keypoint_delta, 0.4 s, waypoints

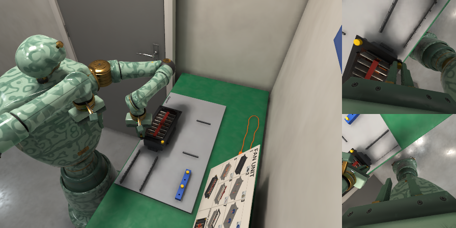R -289 625 547, 1 100 0, -68 1 -73, 40. L -146 810 673, 0 100 0, -100 0 4, 12. Camera 918, 0 71 71, 100 1 0

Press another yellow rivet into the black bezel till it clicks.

R500500500 L501495500484499500514500499
